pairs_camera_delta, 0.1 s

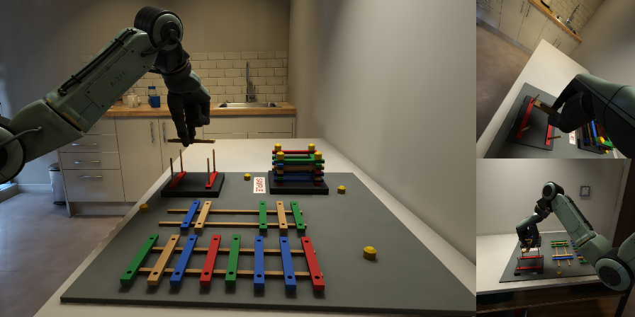R -123 -50 726, 3 97 25, 29 -25 92, 0, tips 19 43 149, 21 71 150, 8 54 75, -14 51 67. Base. Camera 284, -2 -96 -26

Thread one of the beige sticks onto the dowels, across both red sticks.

position x=+3 y=-8 z=+35 rotation rx=+0.2 ry=-8.3 rz=-2.0 grip=+1 thumb thumb_x=+1 thumb_y=+12 thumb_z=-4 index index_x=+2 index_y=-12 index_z=-4 middle middle_x=+0 middle_y=+0 middle_z=+0 ring ring_x=+0 ring_y=-1 ring_z=+1 | base forward=+0 left=+0 turn_left=+0.0
